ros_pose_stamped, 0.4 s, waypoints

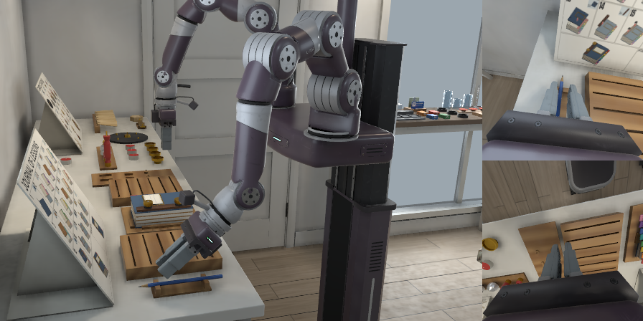R 374 -322 992, 0 0 -100, 2 100 0, 12. L 490 340 917, 74 -1 -67, -2 -100 0, 22. Base. Camera 645 1284 1426, -30 -91 -28, -95 30 3
right_pose: {position: {x: 0.3735, y: -0.3220, z: 0.9917}, orientation: {x: 0.010, y: 1.000, z: 0.000, w: 0.002}}
right_gripper: {position: 0.0116}
left_pose: {position: {x: 0.4903, y: 0.3404, z: 0.9173}, orientation: {x: 0.913, y: -0.010, z: 0.408, w: 0.002}}
left_gripper: {position: 0.0220}
base: {forward: 0.0000, left: 0.0000, turn_left: 0.000}

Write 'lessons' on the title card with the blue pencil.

right_pose: {position: {x: 0.3740, y: -0.3220, z: 0.9916}, orientation: {x: 0.010, y: 1.000, z: 0.000, w: 0.002}}
left_pose: {position: {x: 0.4878, y: 0.3414, z: 0.8880}, orientation: {x: 0.913, y: -0.010, z: 0.408, w: 0.002}}
